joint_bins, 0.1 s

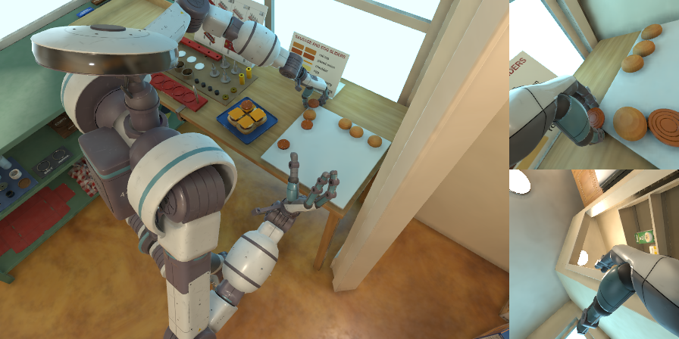R joints -19 18 -1 135 38 63 50, 326 -288 1249, 48 34 81, -7 -91 42, 119, tips 21 -14 152, 30 130 154, 6 130 154. L joints 100 32 -123 82 62 -26 49, 804 120 861, -2 0 -100, -91 42 1, 47, tips 22 -23 154, 34 -91 155, 9 -90 155. Torso joints 548. Base. Camera -79 -601 1998, 32 45 -83, 77 -64 -5

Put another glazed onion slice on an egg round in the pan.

128 128 128 128 128 128 128 255 128 128 128 128 128 128 128 128 128 128 128 128 127 130 129 126 69 128 130 128 128 129 128 128 127 128 128 128 128 128
